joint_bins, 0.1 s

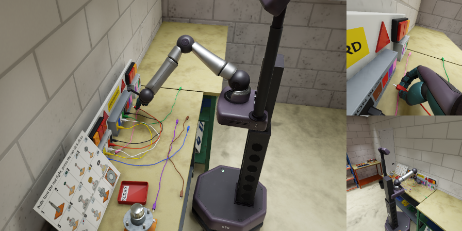R joints 13 66 43 88 81 -73 -11, 649 24 915, 42 2 -91, 5 -100 0, 7, tips 15 37 124, 23 59 125, 7 59 124, -10 43 56, -22 42 51. Torso joints 768. Base. Camera 63 1468 2070, 19 -76 -62, -97 -24 0

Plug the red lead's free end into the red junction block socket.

127 131 130 117 138 123 109 0 128 128 128 128 128 128 128 128 128 128 128 128 128 128 128 128 128 128 128
